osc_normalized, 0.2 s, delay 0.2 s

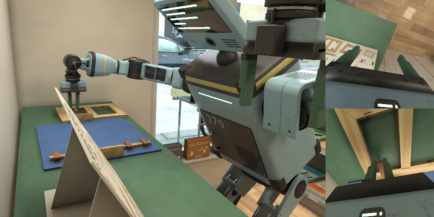R 507 -597 55, 0 -1 -100, -100 4 0, 20. L 434 440 295, 0 0 -100, 0 100 0, 110. Base. Camera 773 693 388, -49 -84 -25, -87 49 4

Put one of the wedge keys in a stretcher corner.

[-0.001, 0.002, -0.058, 0.000, 0.000, 0.000, 0.68, 0.000, 0.000, 0.000, 0.000, 0.000, 0.000, -1.00, 0.000, 0.000, 0.000]
